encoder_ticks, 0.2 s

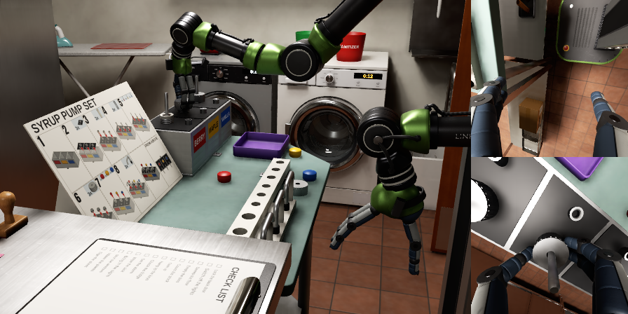R joints 8 36 72 -27 -78 -137, 704 -361 964, -1 0 -100, -61 79 0, 44, tips 0 -30 145, 12 31 146, -12 31 146. L joints -4 -53 138 1 -110 2, 130 218 846, 25 0 -97, -97 3 -25, 126, tips 0 75 145, 12 -74 147, -12 -74 147. Torso joints 661. Base. Camera 181 1076 1340, 23 -91 -34, -97 -24 -1
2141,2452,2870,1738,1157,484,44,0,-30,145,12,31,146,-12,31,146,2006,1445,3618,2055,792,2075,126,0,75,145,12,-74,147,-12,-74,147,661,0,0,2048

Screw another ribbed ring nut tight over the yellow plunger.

2126,2490,2802,1641,1060,708,28,0,-1,133,12,8,139,-12,7,139,2007,1446,3618,2055,792,2074,126,0,75,145,12,-74,147,-12,-74,147,661,0,0,2048
